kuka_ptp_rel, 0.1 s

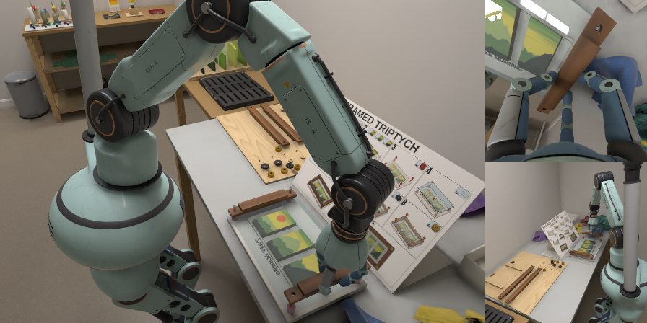R joints 58 39 95 12 46 23, 261 -443 887, 0 7 -100, -1 -100 -7, 32, tips 0 -24 148, 20 14 148, -20 14 148. Torso joints 275. Base. Camera -69 -740 1478, 34 73 -59, 91 -42 -1

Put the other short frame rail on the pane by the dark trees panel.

PTP_REL {A1 0.00, A2 0.30, A3 0.02, A4 0.07, A5 -0.32, A6 -0.10}
GRIP(17.2)
